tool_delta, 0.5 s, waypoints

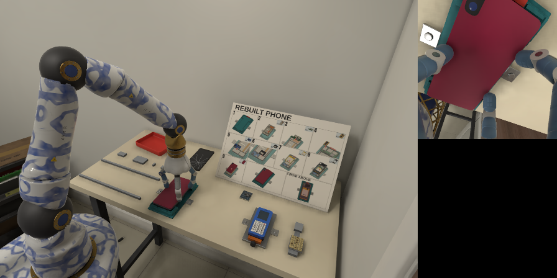R -95 618 703, 1 100 -1, 90 -1 -44, 75, tips 0 -50 147, 35 24 146, -36 24 146. Base. Camera 1479, 1 51 86, 100 -2 0

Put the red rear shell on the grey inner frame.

R500500500501500499515t500498500i511503500m489502501 B500500500
